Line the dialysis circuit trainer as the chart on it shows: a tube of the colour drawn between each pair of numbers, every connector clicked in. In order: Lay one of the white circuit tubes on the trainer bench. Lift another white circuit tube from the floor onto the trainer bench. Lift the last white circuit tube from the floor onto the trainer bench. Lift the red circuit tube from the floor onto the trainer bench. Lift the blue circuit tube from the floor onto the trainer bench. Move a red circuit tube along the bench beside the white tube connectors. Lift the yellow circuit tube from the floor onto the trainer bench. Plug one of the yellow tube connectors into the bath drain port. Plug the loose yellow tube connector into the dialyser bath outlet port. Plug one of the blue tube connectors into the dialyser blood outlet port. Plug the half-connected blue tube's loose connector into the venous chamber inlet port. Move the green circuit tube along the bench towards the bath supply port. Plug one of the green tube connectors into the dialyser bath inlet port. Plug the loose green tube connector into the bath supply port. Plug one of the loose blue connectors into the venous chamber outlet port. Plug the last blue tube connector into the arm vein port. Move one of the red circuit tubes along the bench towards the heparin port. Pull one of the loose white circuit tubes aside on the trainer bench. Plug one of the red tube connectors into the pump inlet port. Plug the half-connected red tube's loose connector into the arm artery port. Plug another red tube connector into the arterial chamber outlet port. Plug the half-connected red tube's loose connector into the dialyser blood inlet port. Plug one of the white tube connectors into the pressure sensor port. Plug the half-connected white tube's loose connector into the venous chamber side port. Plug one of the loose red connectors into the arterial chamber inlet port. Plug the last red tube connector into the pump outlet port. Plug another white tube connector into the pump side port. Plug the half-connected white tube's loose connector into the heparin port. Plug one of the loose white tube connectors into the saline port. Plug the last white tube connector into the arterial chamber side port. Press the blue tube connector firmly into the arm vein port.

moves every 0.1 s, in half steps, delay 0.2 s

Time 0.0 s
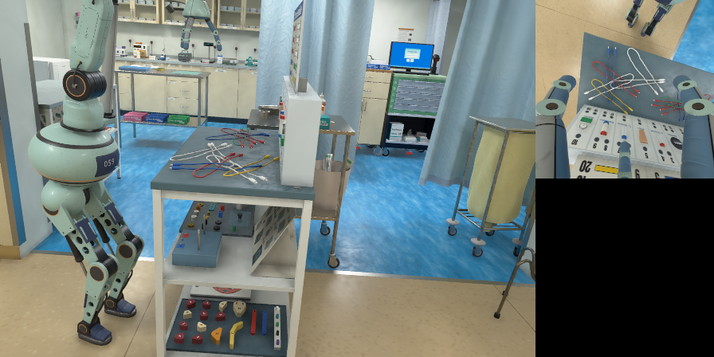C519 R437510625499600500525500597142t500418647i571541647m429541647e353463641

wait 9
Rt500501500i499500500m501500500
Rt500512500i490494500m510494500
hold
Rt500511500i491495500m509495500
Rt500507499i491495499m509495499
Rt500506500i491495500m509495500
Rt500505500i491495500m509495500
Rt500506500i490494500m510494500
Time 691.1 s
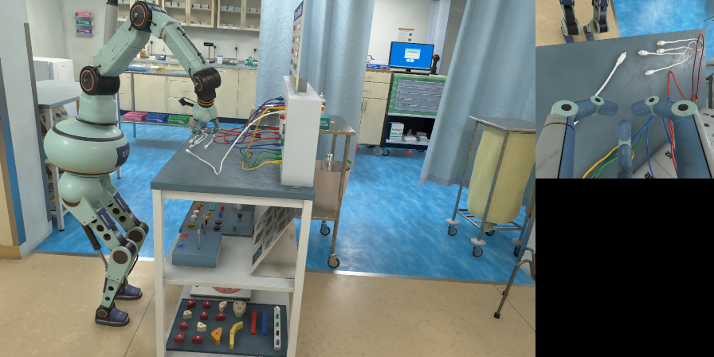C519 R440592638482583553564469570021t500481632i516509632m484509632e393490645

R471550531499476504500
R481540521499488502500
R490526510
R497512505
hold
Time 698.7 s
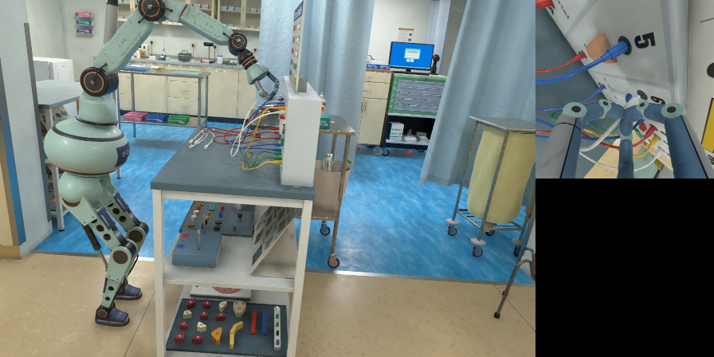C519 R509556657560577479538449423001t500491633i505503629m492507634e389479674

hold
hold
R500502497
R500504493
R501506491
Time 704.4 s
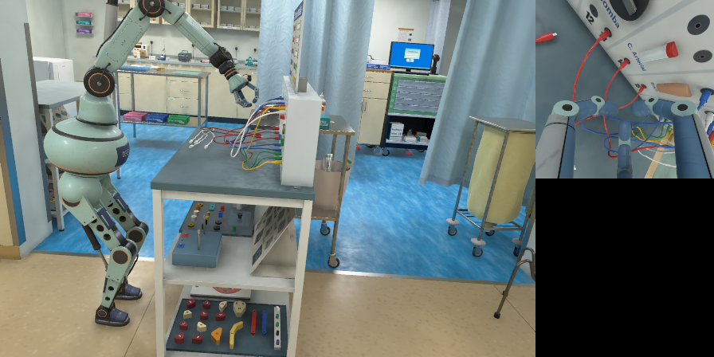C519 R486575708559578479519461410021t500482632i516509632m484509633e383477693

R493572603510512503500
R495574597510512503500
R498574592508510503500
R501570574506506502500
R505560552504504501500
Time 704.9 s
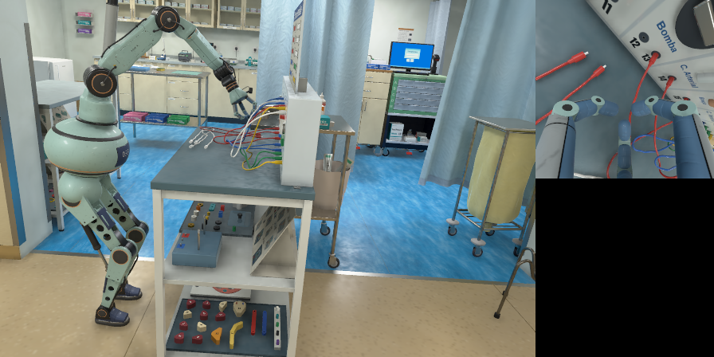C519 R484595735554581479509469405021t500482632i516509632m484509633e393491709

R505548531
R507536515503500500500
R504518505
hold
R500500500500500500500
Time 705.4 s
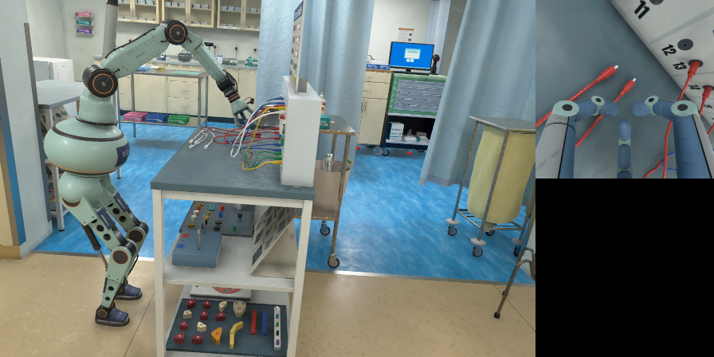C519 R485606743553582479507471404021t500482632i516509632m484509633e397500715

hold
hold
R510502497500498500500
R518504496500494500500
R529510494500488500500
R535516493500484500500
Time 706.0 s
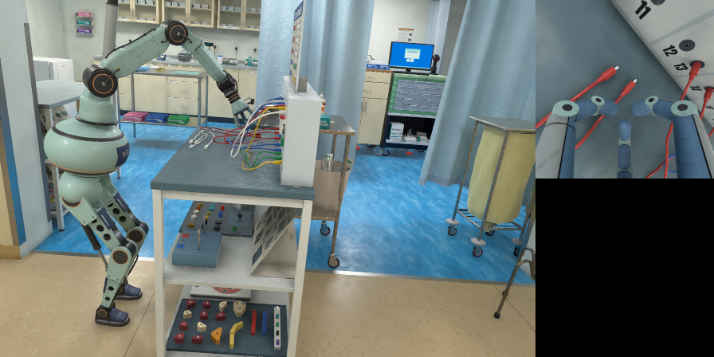C519 R486607743553582480508471405021t500482632i516509632m484509633e398501715

R529522494500484500500
R522526496501486498500
R511528498501490498500
R506528499500494500500
R501522498
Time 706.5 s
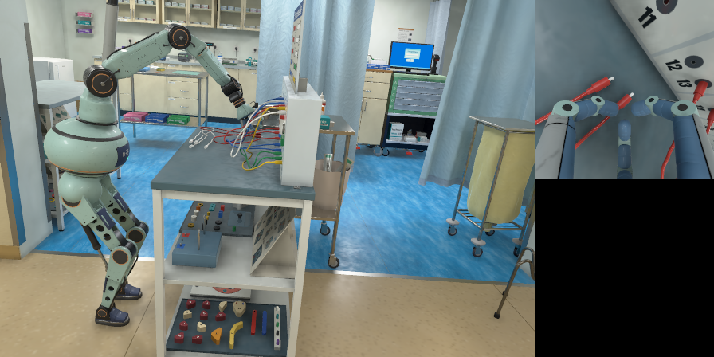C519 R493612742556582487520472406021t500482632i516509632m484509633e402506713

R500516500
R500508500
hold
Rt500499501
hold
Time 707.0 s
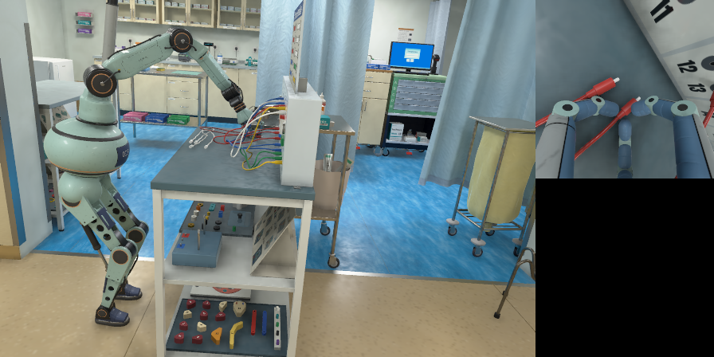C519 R494616742556582488522472407020t500482632i516509632m484510632e403507714

Rt500504501i496498500m504497500
hold
Rt500505500i496498500
Rt500505500i496498500m504497500
Rt500504500i499500500m504497500
R500504500t500504500i501500500
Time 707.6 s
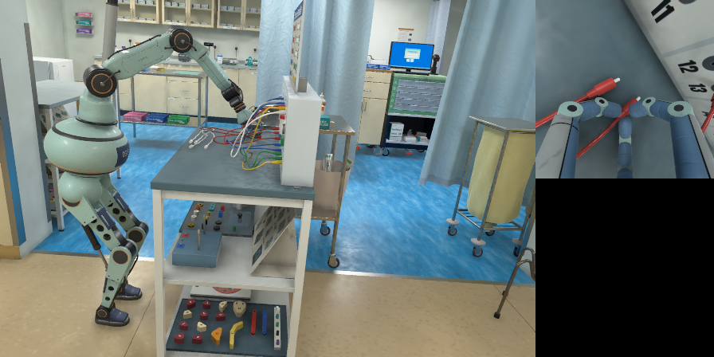C519 R494616742556582488522472407011t500488633i513507633m489507632e403508714

Rt500500499i499499500m500499500
Rt500503497i494496497m505497496
Rt500503497
hold
R500506500t500504498i494497497m505496496
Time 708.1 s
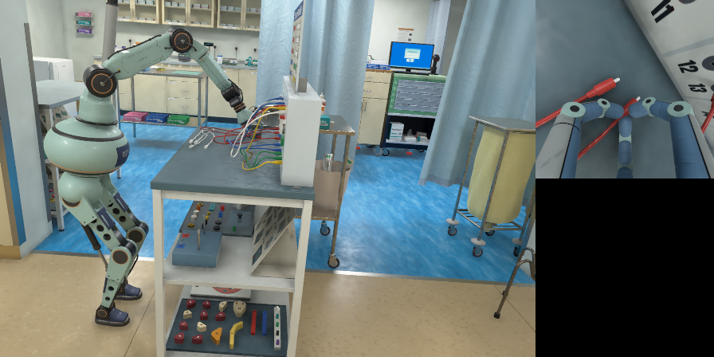C519 R494616742556582488522471407008t500489632i511506631m490506633e403508714

Rt500505497i494497497m506496495
Ri494496497m507495495
R500506500
Rt500506496i494496498m508494494
R500500500t500507495i493496496m509494493
R500492500
R501480498t500508494i493496496m510493491
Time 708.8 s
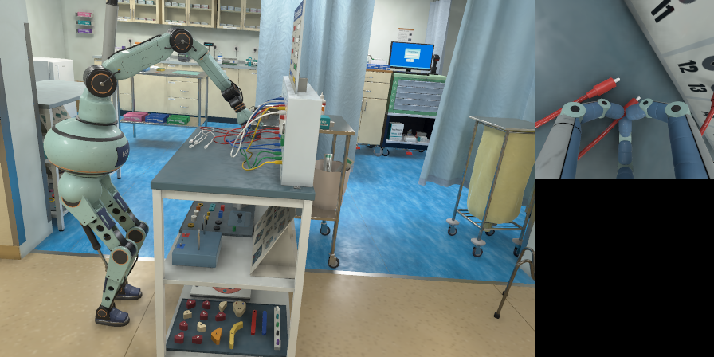C519 R494616742556582488522471407005t500490633i509505629m490506633e403508714

R501468496t500507496i496498499m509493493
R503464492
R505462489
R506466487
R506476487
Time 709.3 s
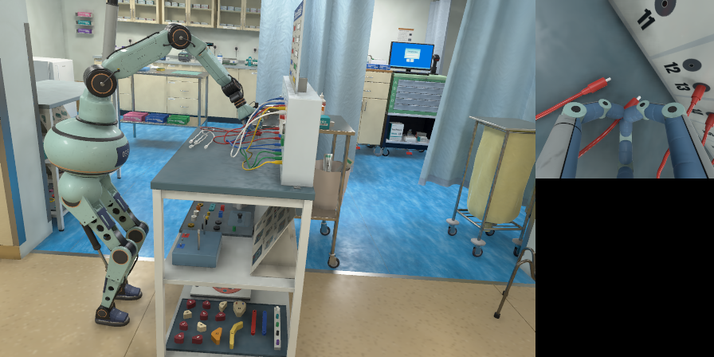C519 R494608740556582488522472407002t500491633i505503629m491507633e401503712

R505488493
R501496498
hold
hold
R500490500
R500476497
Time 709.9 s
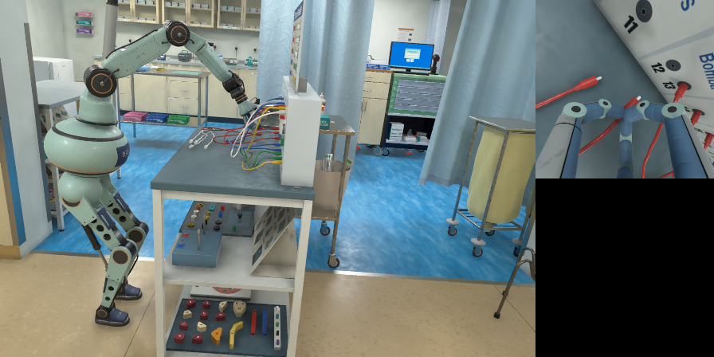C519 R495605738556582488522471407002t500491633i505503629m491507633e401501710

R497458493500498500500
R496444485
R491430474500496500500
R489420463500492500500
R489410453500490500500t500508495i495497498m510492492
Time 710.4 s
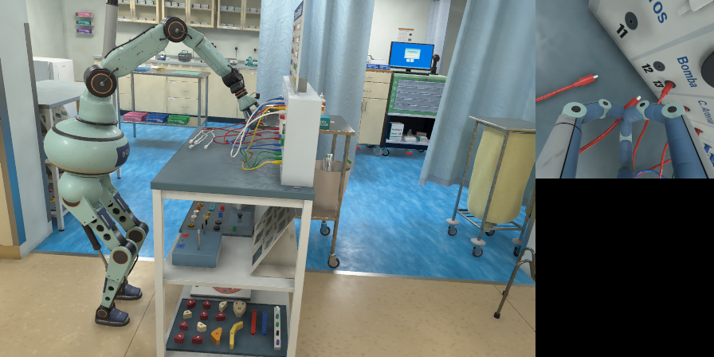C519 R495595736556582489523471407002t500491633i505503629m491507633e396493706

R489410446500490503500i496497498m510493492
R494408442499488502500i495497497
R502412442499488502500t500509493i494496496m512491490
R516416440499488502500t500508494i495497497m511492491
R531424443500490500500m510492492
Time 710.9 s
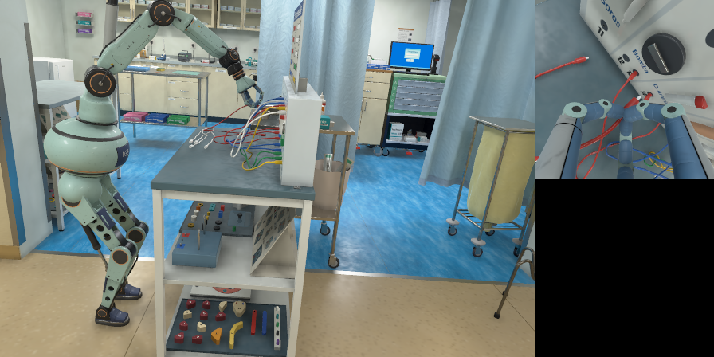C519 R492571723557582494532472410002t500491633i505503629m491507634e385479694

R548442456500492500500
R557462472500494500500
R555480485
R545490492
R530498496
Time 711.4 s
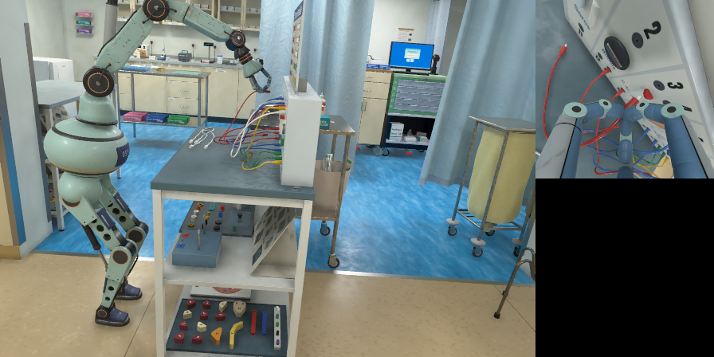C519 R503555712556583499539472412002t500491633i505503629m491507634e388480689

R521500498
hold
R504498501
hold
hold
